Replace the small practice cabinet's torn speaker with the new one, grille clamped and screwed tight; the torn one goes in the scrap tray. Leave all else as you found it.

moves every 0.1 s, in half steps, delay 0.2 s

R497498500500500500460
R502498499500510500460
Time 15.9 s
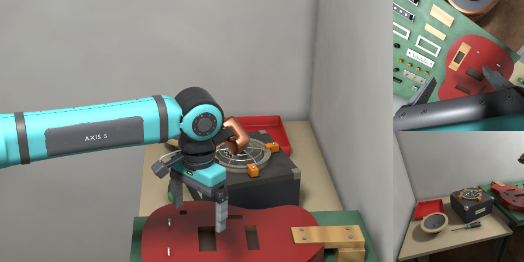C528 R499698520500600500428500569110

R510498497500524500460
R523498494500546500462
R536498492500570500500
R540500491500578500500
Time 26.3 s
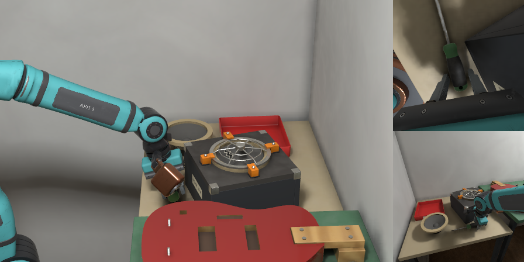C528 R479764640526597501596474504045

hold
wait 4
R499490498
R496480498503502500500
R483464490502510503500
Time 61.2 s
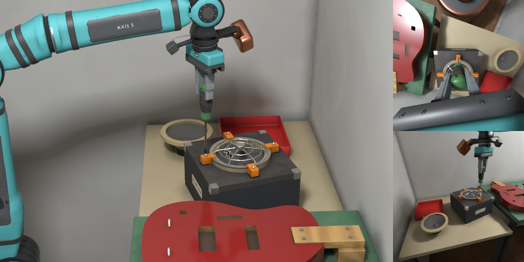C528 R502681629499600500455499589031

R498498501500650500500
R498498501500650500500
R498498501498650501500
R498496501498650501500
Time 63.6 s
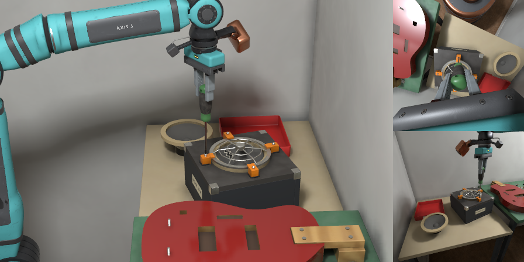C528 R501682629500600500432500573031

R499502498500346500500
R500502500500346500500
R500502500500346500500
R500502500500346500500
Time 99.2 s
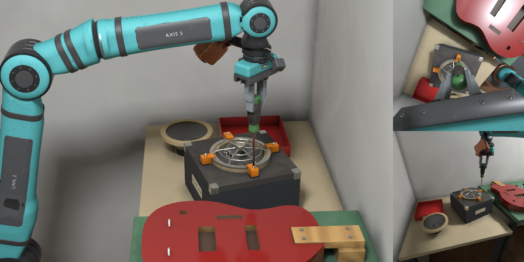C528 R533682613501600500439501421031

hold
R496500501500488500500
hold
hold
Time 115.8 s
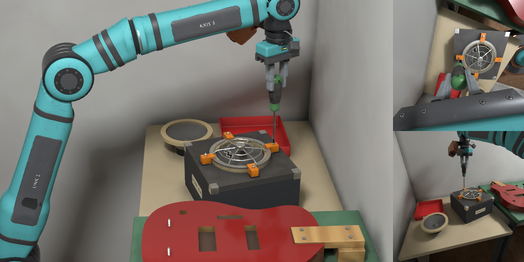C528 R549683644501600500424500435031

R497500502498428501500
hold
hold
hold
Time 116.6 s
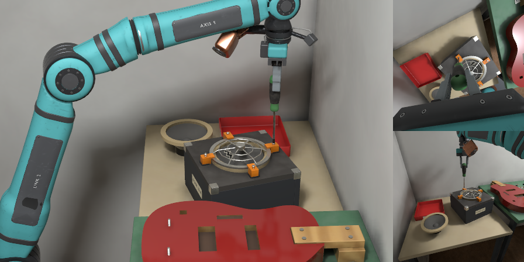C528 R549683645500600500486500401031

R494488499500600500500
R494492499500630500500
R496494501502642499500
R497496500502648499500
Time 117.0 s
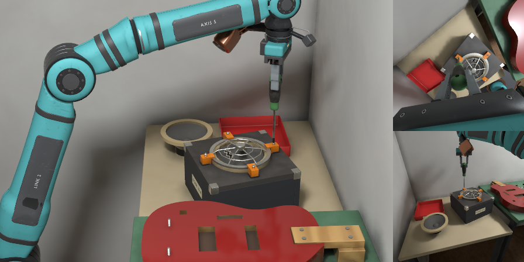C528 R549682644500600499460499408031

R496496498502648499500
R494496499500650500500
R496496501500650500500
R496496501500650500500
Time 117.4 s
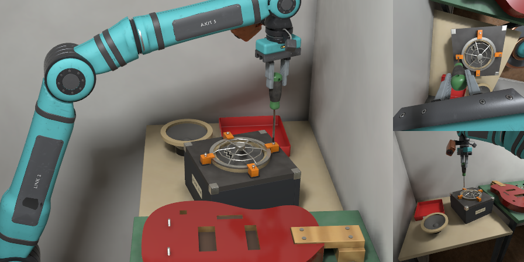C528 R549682644499600500407499463031

R496496501499650498500
R496496501499650498500
R494496502499650498500
R495496503499650498500
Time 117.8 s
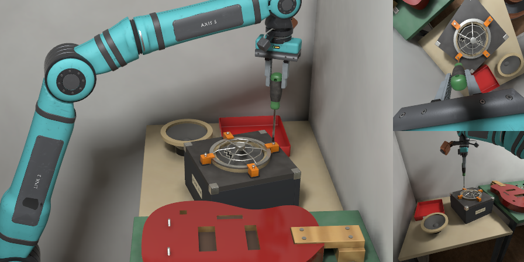C528 R549682644499600500409499542031

R497496502499650498500
R497496502499650498500
R497498502499650498500
R497498502500650500500
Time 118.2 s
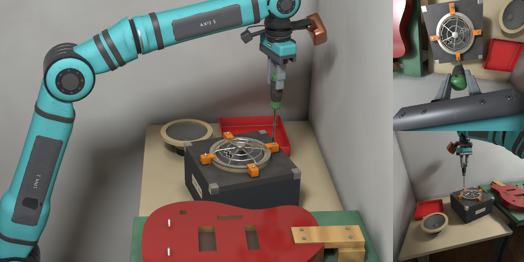C528 R548681645499600500469499595031

R497496502500650500500
R498496501500650500500
R498496501498650501500
R498496501498650501500
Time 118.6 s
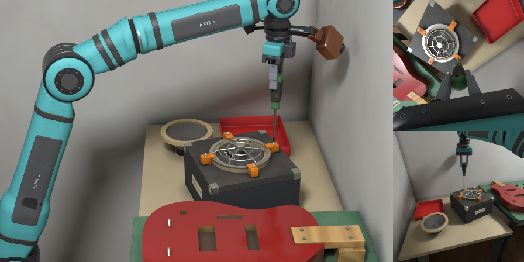C528 R548682645500600501548499588031

R498498501498650501500
R498498501498644501500
R498502501500608500500
R497508500500560500500
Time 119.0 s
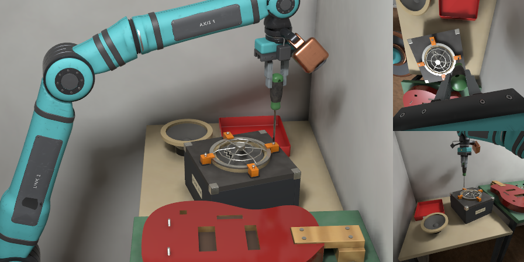C528 R549682645500600500597500526031

R497508500500486500500
R496506501500424500500
R496502501500378500500
R496500501500358500500
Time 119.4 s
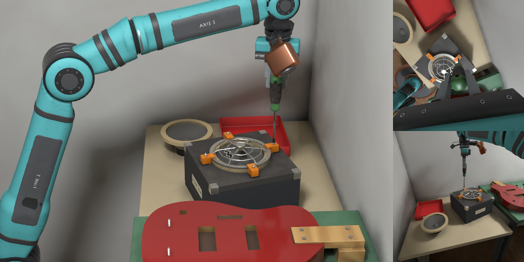C528 R549683645500600500599500483031

R496500501500350500500
R494500499500348500500
R494500499500346500500
R496500498500346500500
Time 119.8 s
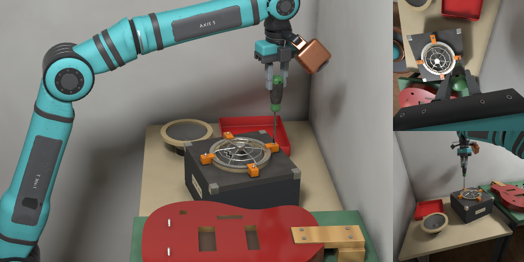C528 R549683645500600500587500550031

R496500498500346500500
R496500498501346502500
R496500498501346502500
R497500500501346502500
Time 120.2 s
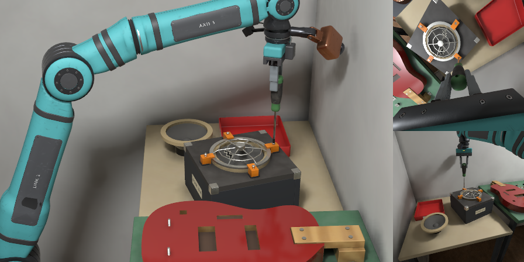C528 R548683645500600500522500598031

R497500500501346502500
R497500500501346502500
R499500498501346502500
R499500498501346502500
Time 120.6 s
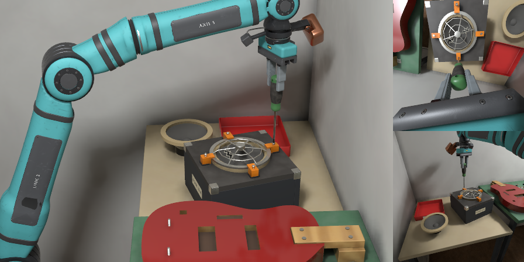C528 R548683645500600500443500582031

R500500500501346502500
R498500501501346502500
R498500501500346500500
R498500501500346500500
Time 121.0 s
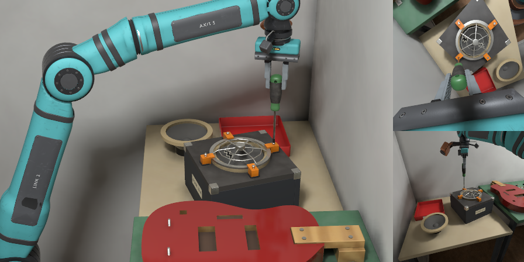C528 R549683644500600500401500513031

R498500501500346500500
R498500501498346501500
R497500502498348501500
R497500502498384501500
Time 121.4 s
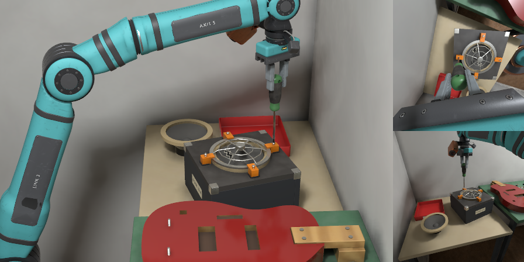C528 R549683644500600500424500435031

R497500502500428500500
hold
hold
hold
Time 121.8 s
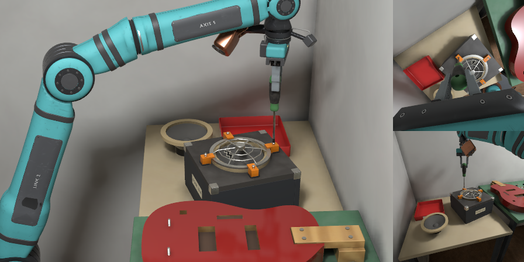C528 R549683645500600500481500402031

hold
R497494500500510500500
R497488500500526500500
R497486500500564500500
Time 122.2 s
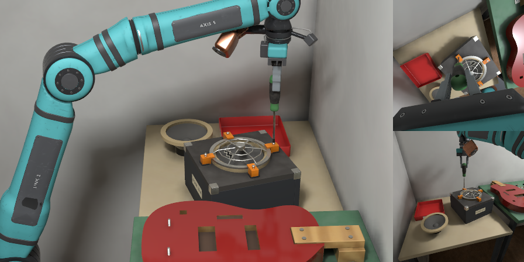C528 R549683645500600500486500401031

R494488499500600500500
R496492501500628500500
R496494501500642500500
R496496501500648500500
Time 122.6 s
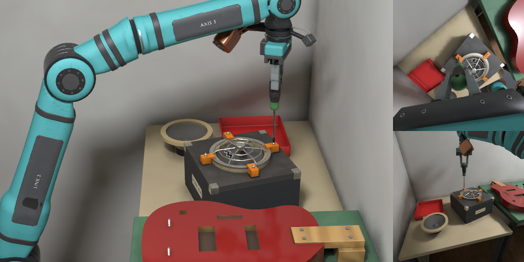C528 R549682644500600500460500408031

R494496499502650499500
R494496499502650499500
R494496499502650499500
R496496501500650500500
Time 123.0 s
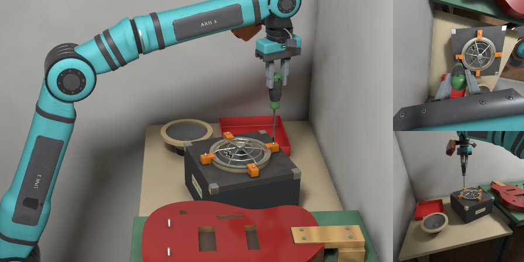C528 R549682645499600499407499463031

R496496501500650500500
R496496501499650498500
R496496501499650498500
R496496501499650498500
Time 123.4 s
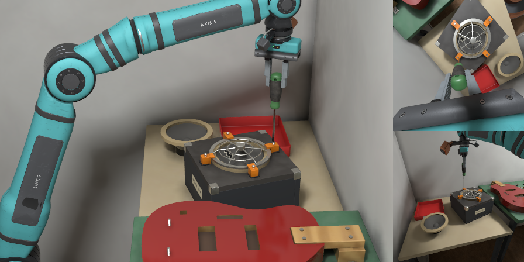C528 R549681644499600500409499542031

R497496502499650498500
R497498502500650500500
R497498502500650500500
R497498502500650500500
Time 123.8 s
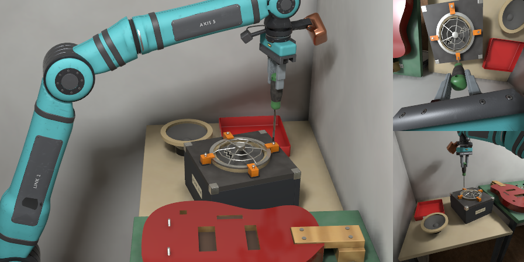C528 R548681644500600501469499595031

R498496501498650501500
R498496501498650501500
R498496501498650501500
R498496501498650501500
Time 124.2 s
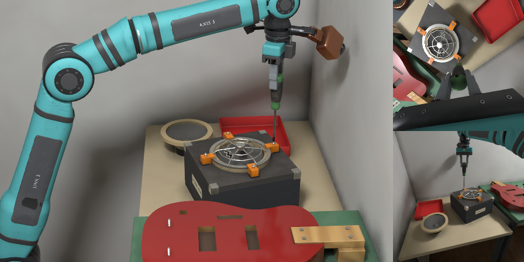C528 R548681645500600501548499588031

R498496501498650501500
R498498501498644501500
R498504501498608501500
R497508502500560500500
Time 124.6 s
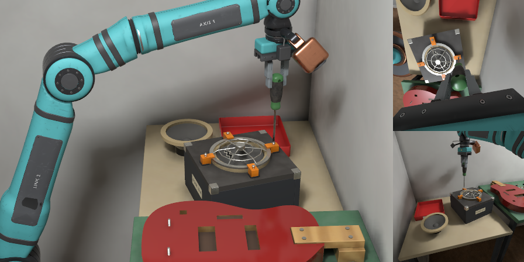C528 R549681645500600501597500525031

R497508502500486500500
R496504501500422500500
R496500501500378500500
R496500501500358500500
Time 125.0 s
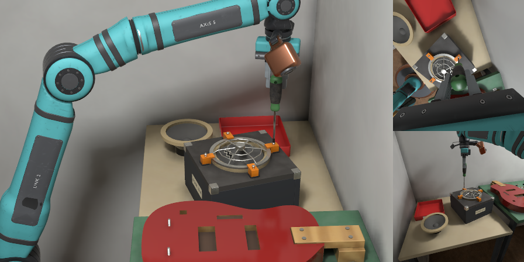C528 R549683645500600500599500483031

R494500499500350500500
R494500499500348500500
R496500498502346499500
R496500498502346499500
